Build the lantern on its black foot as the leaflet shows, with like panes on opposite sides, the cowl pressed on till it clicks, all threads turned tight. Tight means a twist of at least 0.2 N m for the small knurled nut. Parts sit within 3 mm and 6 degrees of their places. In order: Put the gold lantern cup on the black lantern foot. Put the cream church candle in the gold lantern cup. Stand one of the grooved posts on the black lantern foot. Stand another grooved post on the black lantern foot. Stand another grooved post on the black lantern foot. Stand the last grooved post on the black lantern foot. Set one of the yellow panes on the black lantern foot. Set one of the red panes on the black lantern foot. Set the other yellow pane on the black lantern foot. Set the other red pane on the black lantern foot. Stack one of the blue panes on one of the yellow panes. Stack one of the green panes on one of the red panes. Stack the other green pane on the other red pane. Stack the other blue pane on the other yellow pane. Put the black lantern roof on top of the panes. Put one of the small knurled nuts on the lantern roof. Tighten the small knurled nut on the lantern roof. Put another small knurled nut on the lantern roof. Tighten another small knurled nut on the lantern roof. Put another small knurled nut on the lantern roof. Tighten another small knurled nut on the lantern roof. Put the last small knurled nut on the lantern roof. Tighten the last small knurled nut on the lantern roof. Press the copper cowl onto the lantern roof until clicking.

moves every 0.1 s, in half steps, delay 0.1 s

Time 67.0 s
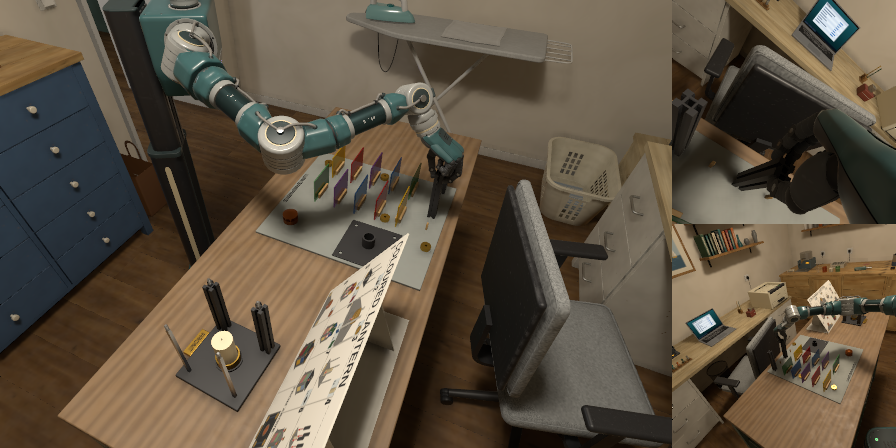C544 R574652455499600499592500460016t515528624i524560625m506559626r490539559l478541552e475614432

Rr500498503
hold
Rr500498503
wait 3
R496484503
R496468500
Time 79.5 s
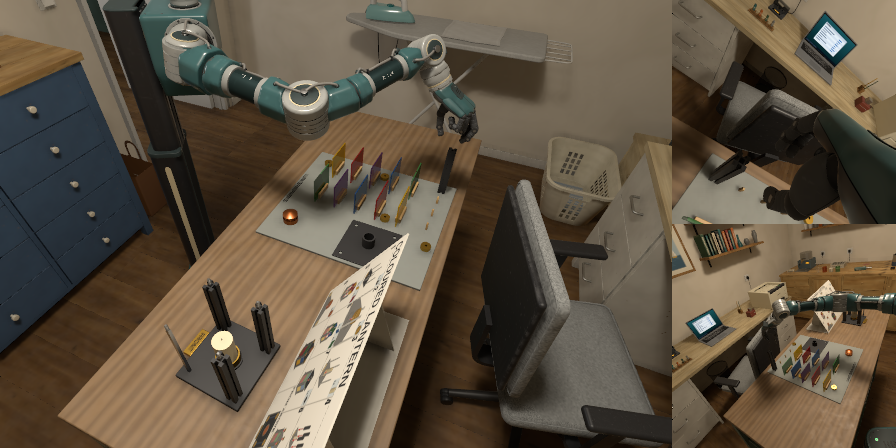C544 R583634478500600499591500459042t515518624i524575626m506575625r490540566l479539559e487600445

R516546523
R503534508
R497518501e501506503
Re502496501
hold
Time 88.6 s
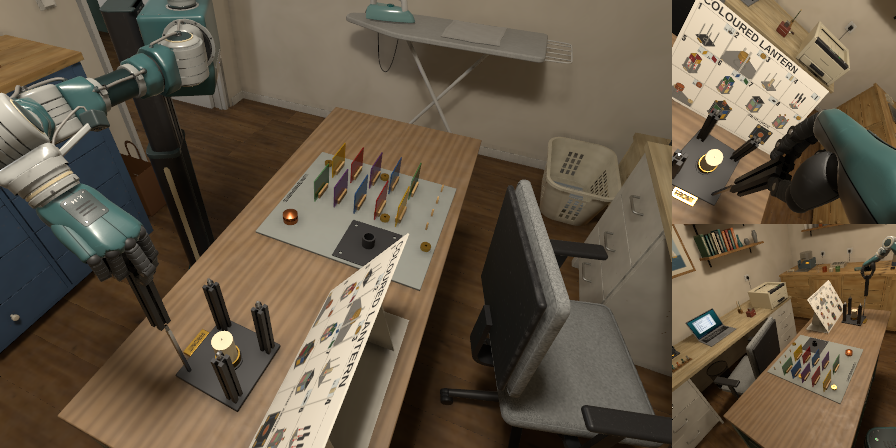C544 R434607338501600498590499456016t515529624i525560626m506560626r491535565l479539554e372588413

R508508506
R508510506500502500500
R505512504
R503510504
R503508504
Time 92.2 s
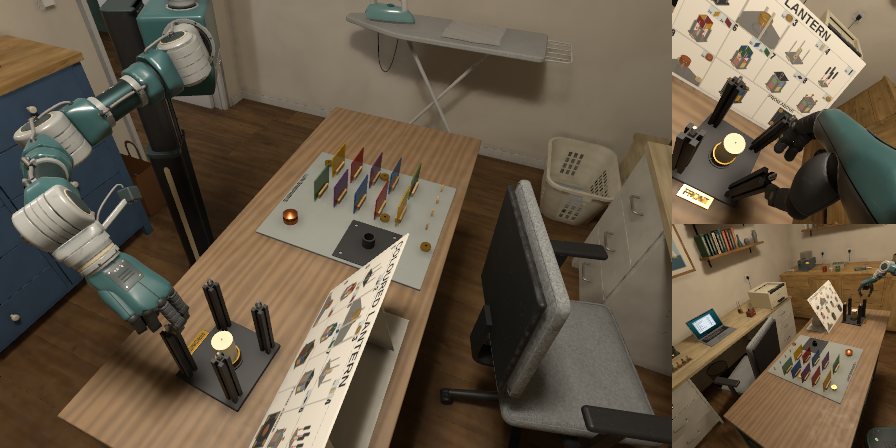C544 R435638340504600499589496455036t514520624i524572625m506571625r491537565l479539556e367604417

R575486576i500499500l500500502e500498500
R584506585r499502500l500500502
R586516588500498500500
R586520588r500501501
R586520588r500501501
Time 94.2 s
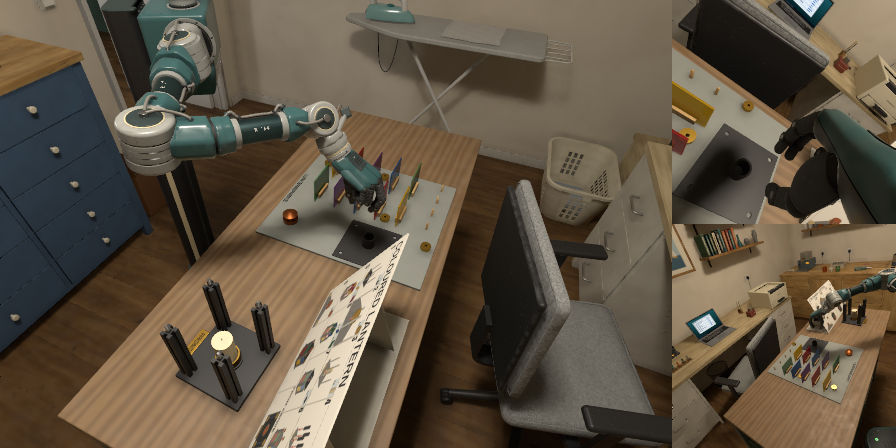C544 R523650427501600499591499458034t515522624i524571625m506571625r490540566l479539559e425592402

R583518586
R582518588
R579518585
R568522575500498500500
R554526559
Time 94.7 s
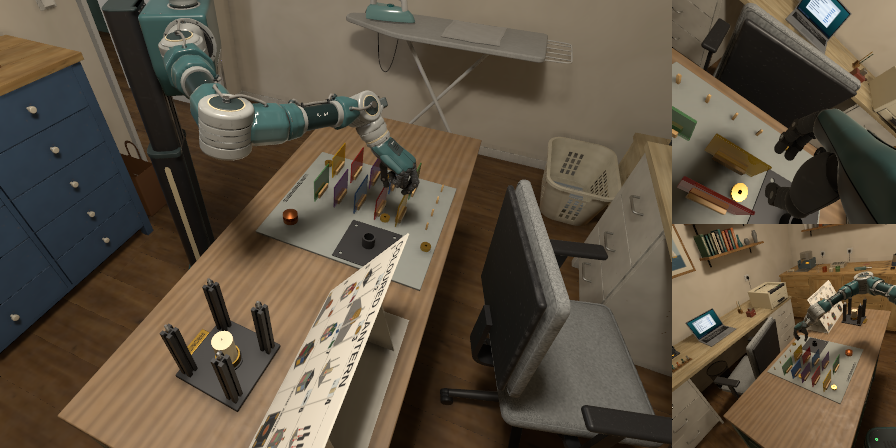C544 R546655450500600499591499459034t515522624i524571625m506571625r490540566l479539559e456591413

R530528534e545498531
R509524513
R499512502
hold
hold
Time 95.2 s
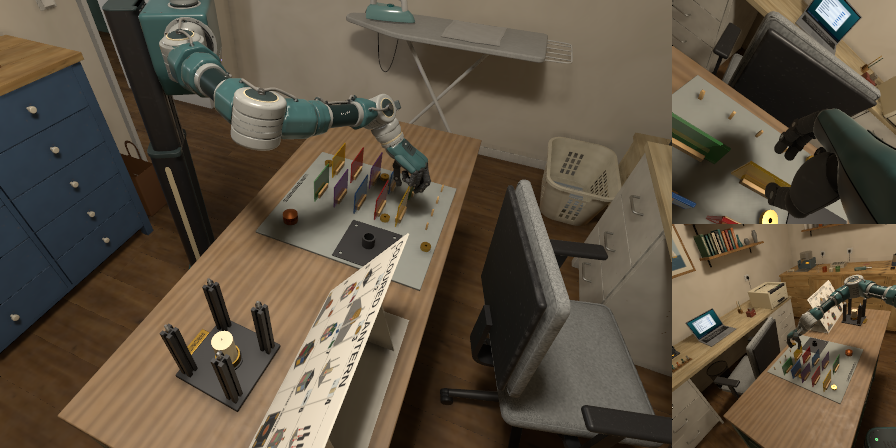C544 R554662458500600499591500460034t515522624i524571625m506571625r490540566l479539559e466591420

R498500504
Rt500502500i500498500m500497500
R495508502t500504500i500495500m500495500
R495516502t500504500m500495500
R495528502t500504500i500495500m500495500
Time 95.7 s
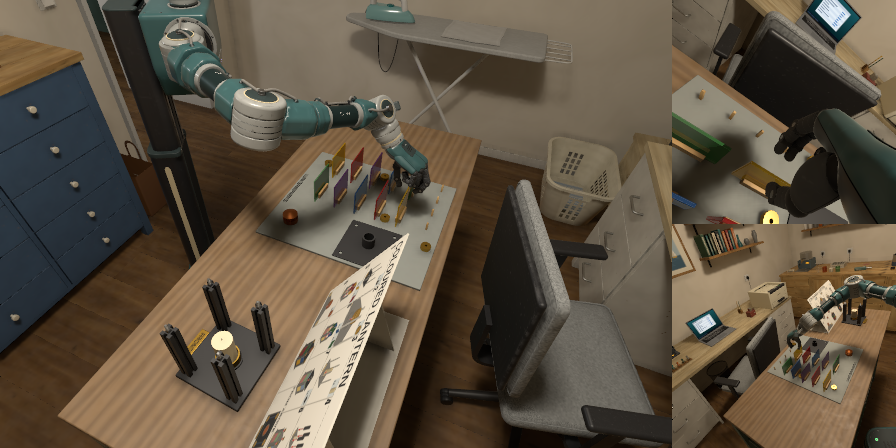C544 R554662458500600499591499460030t515524624i524569625m506569625r490540566l479539559e466591420

R496534503t500504500i500495500m500495500
R496530503i500495500m500495500
R496522503t500504500i500495500m500495500
R497510501500500500500t500504500i500495500m500495500
Rt500504500i500495500m500495500
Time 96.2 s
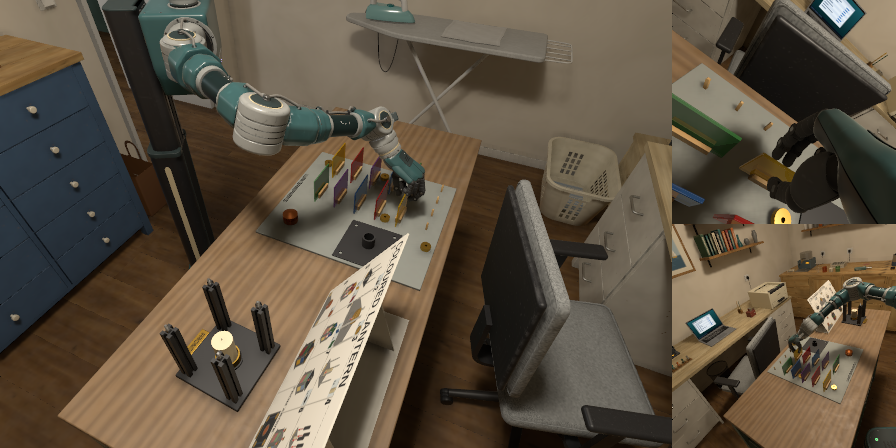C544 R554670458500600499592499460017t515529624i524562625m506561625r490540566l479539559e468594421

Rt500504500i500495500m500495500
Rt500504500i500495500m500495500
Rt500504500i500495500m500495500
Rt500504500i500495500m500495500
Rt500504500
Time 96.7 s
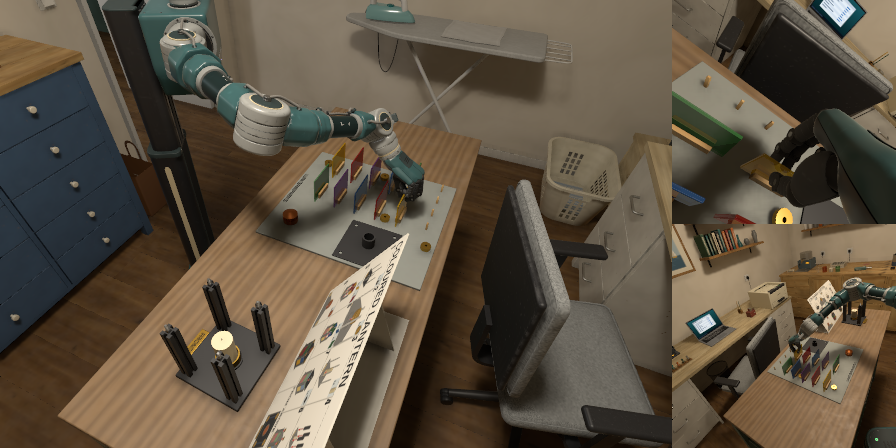C544 R554671458500600499592500460004t515535624i524554626m506554626r490540566l479539559e468594421

Rt500504499i499498499m500498499
R497500501t501512496i498495498m499495497r500500498l500500498
Rt502519492i497491496m499491494r500500497
Rt502520491i498490495m499490494l501500497
Rt502520492i497489495m499489494r500500497
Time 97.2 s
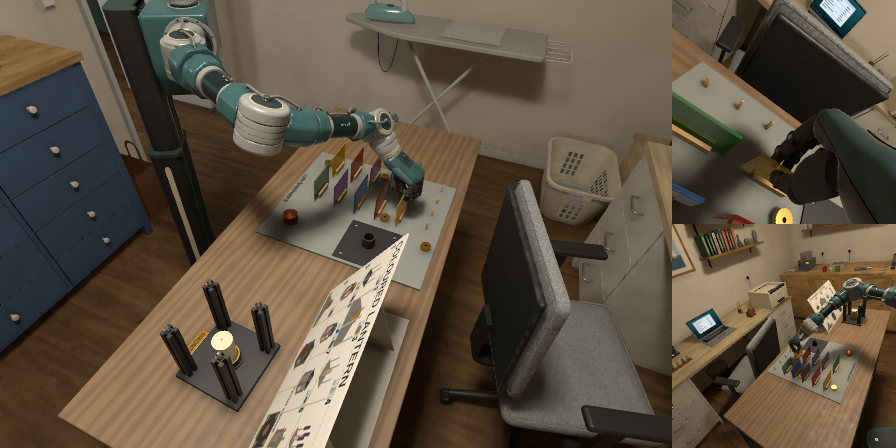C544 R554671458500600499592500460000t515538624i523552626m506552625r490540564l479539558e468594421

Rr500500497l501501497
Ri497490496
Rr500500497l500500498
Rl500500498
R495498502r500501497l500500498
R493498501
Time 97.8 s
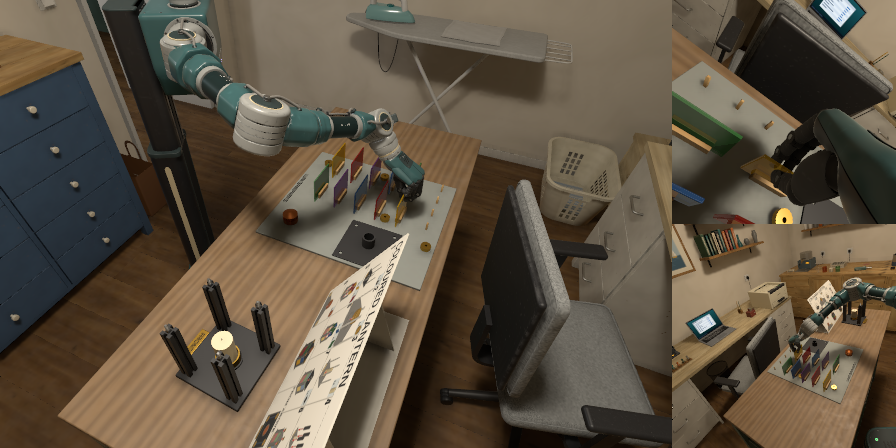C544 R554671458500600499592500460000t514538624i523551625m505551625r490540559l479540553e467594421

R493498501
Rr499501499l500501499
hold
hold
Rr500499503
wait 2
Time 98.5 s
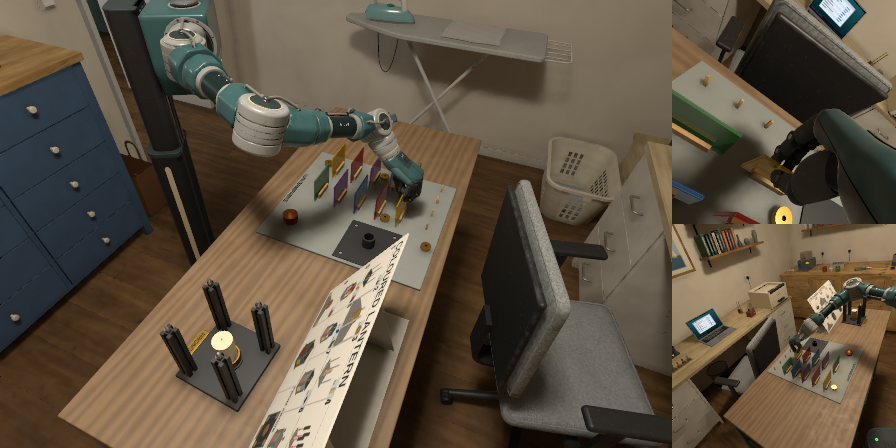C544 R553671458500600499592499460000t515538624i523552625m505552625r490541558l478541552e467594420

Rr500498502
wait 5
R495486502
R495468502
R496438503
R497414501
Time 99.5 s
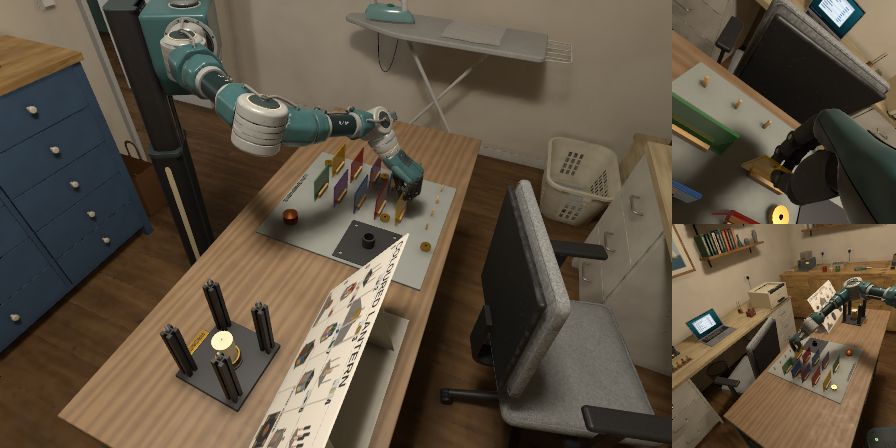C544 R553668457500600499592500460000t515538624i523552625m505552625r490538561l478541552e466594420

R492396494500496500500
R481386484500492500500
R459394465499484502500e439468464
R442410445499476502500
R425436429500468500500
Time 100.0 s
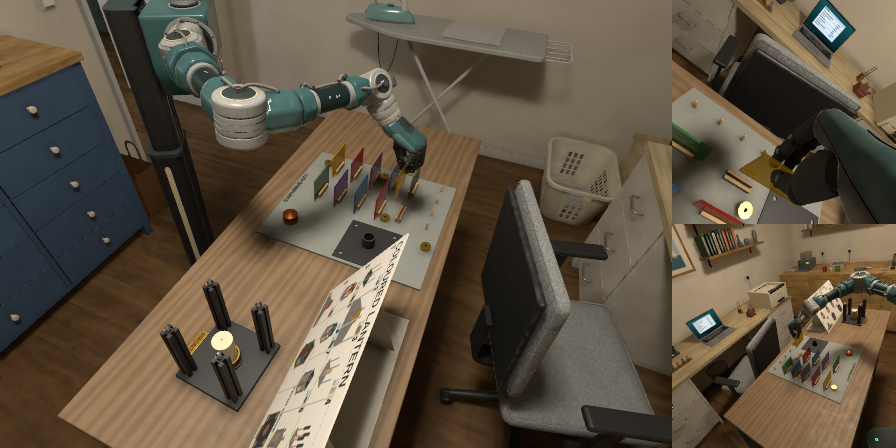C544 R549642454500600499594500465000t515538624i523552625m505551625r490538561l478541552e457586414

R416462420500464500500
R412478416500462500500
R412482416500460500500
R412486416499460502500
R412486416499460502500
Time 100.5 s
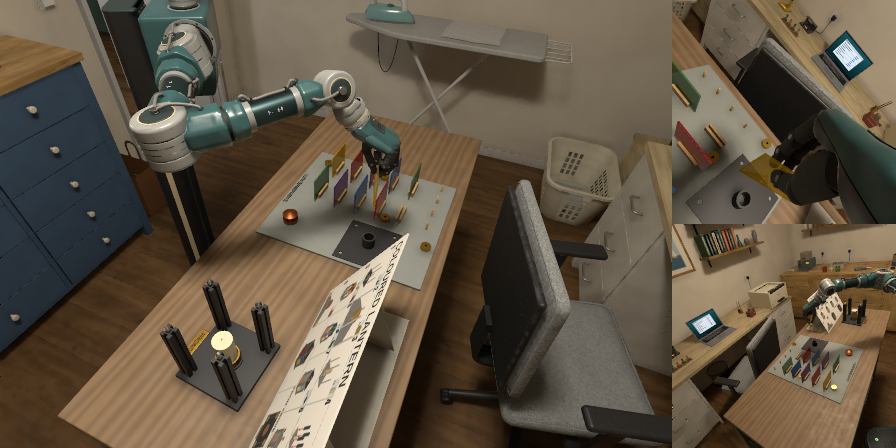C544 R527631432501600500600499497000t515538624i523552625m505551625r490538561l478541552e426592402

R412484416500460500500
R412484416500462500500e421534507
R412486416499462502500
R412486416499460502500
R411486413499460502500
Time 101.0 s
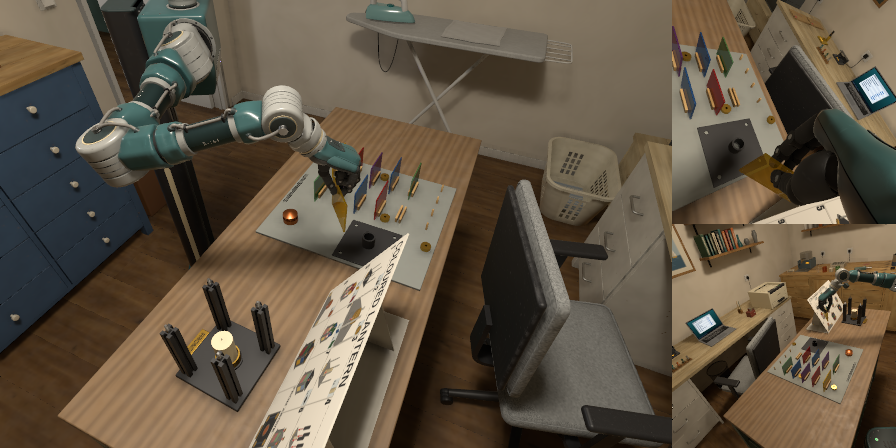C544 R504628409501600500595499532000t515538624i523552625m505551625r490538561l478541552e403600403

R413486414499460502500
R413486414499460502500e492508503
R413484414497460501500e504506500
R413484414497460501500
R415486415498460504500e519474493
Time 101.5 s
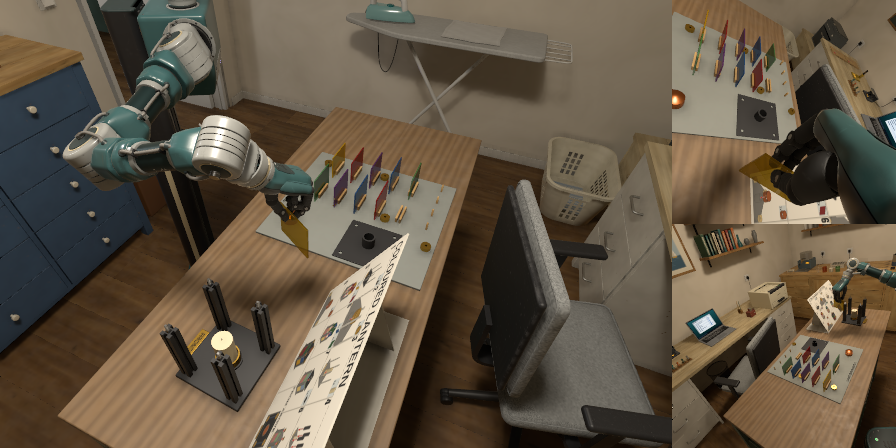C544 R480624386502600500577498564000t515538624i523552625m505551625r490538561l478541552e396604405

R415486415500460504500e522446491
R417488418500462504500e530432488
R428498428498466504500e536440490
R443510444499472502500
R468520469499484502500e528462498
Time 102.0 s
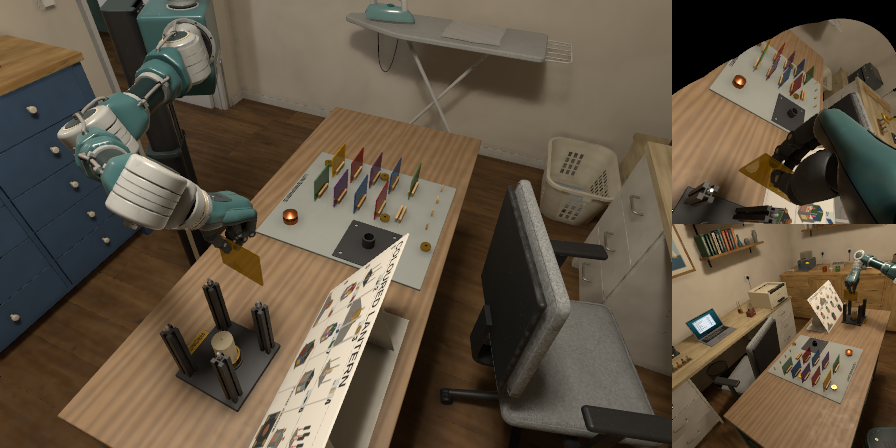C544 R456622362503600501549498587000t515538624i523552625m505551625r490538561l478541552e402591403

R490526493498494504500e512474499
R498518504e506488501
hold
hold
hold
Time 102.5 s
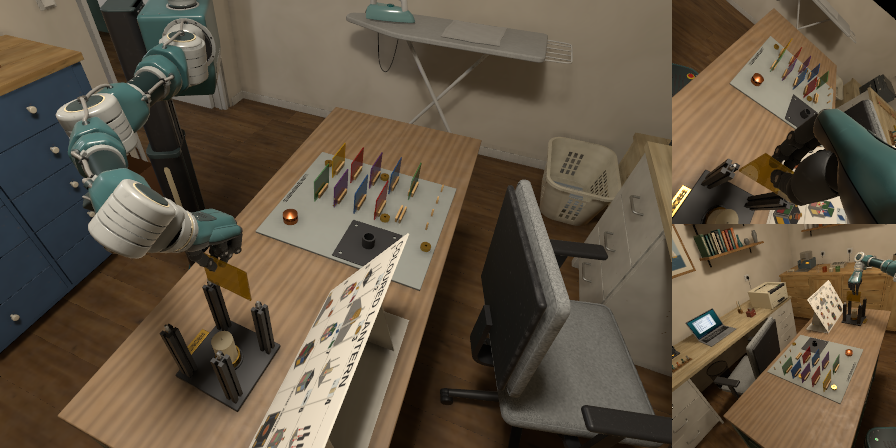C544 R454626359502600500545499589000t515538624i523552625m505551625r490538561l478541552e402587403

hold
hold
R502500505
R504500506
hold
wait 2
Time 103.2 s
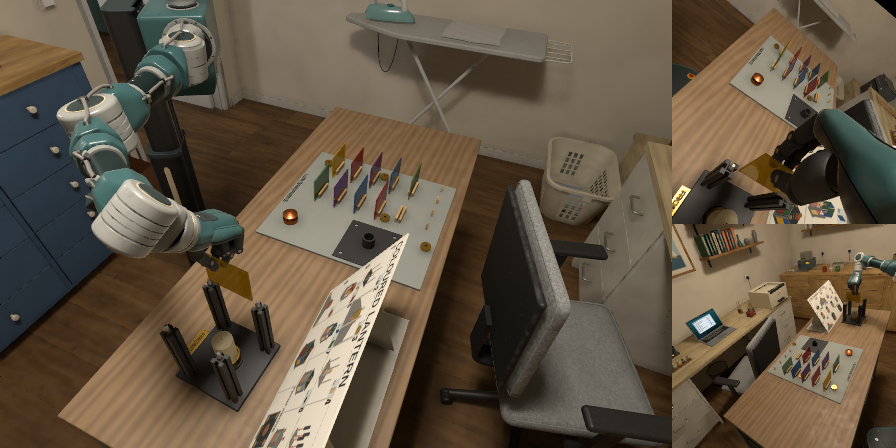C544 R454626359501600500545499589000t515538624i523552625m505551625r490538561l478541552e402587403

R500504504500498500500
R500510504503498499500
R500514504503498499500
R498516504503498499500
R500514504503498499500
R499514506503498499500
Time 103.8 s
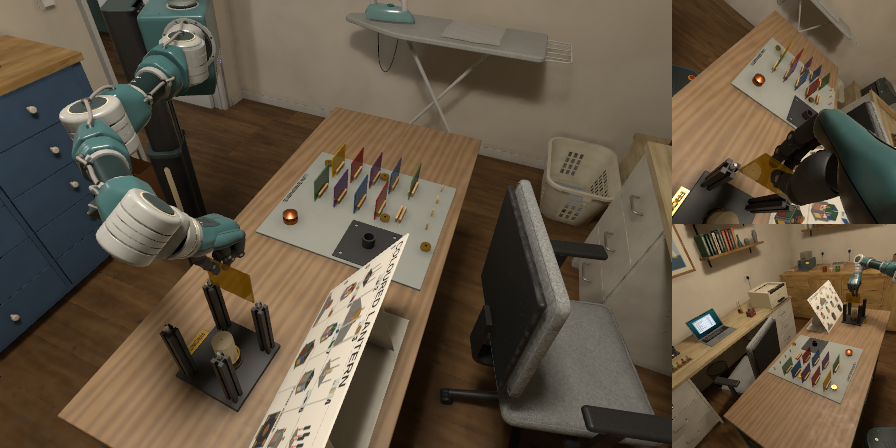C544 R454629359502600502544498590000t515538624i523552625m505551625r490538561l478541552e403588402

R499514506
R498512504
R500510504
R500510504
R500510504
